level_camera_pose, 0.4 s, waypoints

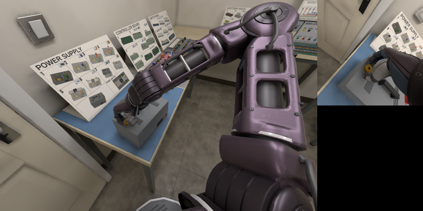R -115 356 263, 1 100 -1, -91 1 42, 26, tips 13 20 105, 20 58 106, 5 59 105, -8 34 54, -18 32 49. Base. Head -31 46. Camera 483, 0 72 70, 100 0 0
R471589316501600499409501542026t500500500i500500500m500500500r500500500l500500500 B500500500 E500500

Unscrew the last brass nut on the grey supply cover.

R470589316500600499477501597025l500501501
